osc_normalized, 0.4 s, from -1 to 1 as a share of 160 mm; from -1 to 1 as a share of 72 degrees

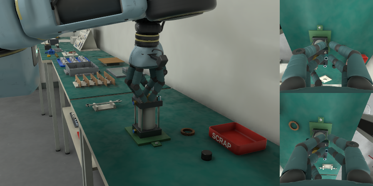R 383 -73 142, -1 9 -100, -100 -9 0, 4, tips 18 -10 131, 19 10 131, -19 11 131, -19 -10 131. L 437 20 144, 0 -8 -100, 100 1 0, 5, tips 19 13 129, 19 -8 128, -19 -12 130, -19 11 131. Base. Camera 120 -714 359, 35 89 -29, 93 -36 -1

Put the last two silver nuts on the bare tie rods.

[0.001, -0.002, 0.003, 0.000, 0.000, 0.000, 0.94, 0.000, 0.000, 0.000, 0.000, 0.000, 0.000, 0.000, 0.000, 0.000, 0.000, 0.000, 0.000, -0.008, -0.006, -0.001, -0.005, -0.004, 0.019, 1.00, 0.000, -0.158, -0.086, 0.000, 0.214, -0.140, 0.000, 0.209, -0.152, 0.000, -0.207, -0.153, 0.000, 0.000, 0.000]
